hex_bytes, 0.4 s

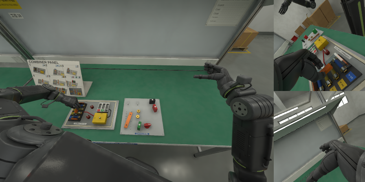R 280 267 335, -65 26 71, 72 -9 69, 81, tips 13 -10 103, 18 89 104, 3 90 105, -11 90 102, -24 88 86. L -436 620 351, 3 100 2, -100 3 8, 14, tips 11 -23 104, 17 -50 105, 6 -49 105, -9 -36 47, -18 -35 42. Base. Camera 1548, 0 77 64, 100 0 0

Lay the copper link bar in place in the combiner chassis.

8017FD7FA8008008000008008008008008008008008008008008008008008008007FD801767800800800A638088248018137B27FF7FF7AC80080281683580681C849800800800
